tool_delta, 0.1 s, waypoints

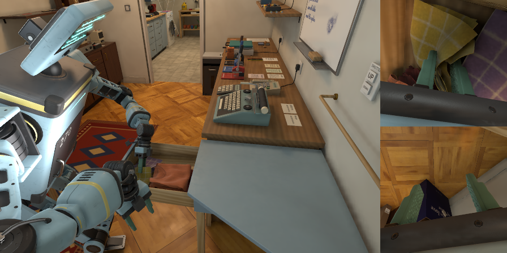R -185 649 446, 17 98 -3, 65 -9 76, 66. L -282 800 828, -12 81 -58, 16 59 79, 22. Base. Camera 1459, -2 55 84, 100 4 0

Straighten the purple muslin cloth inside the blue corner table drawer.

R500500500500500499500 L499506460499500499500 B500500500
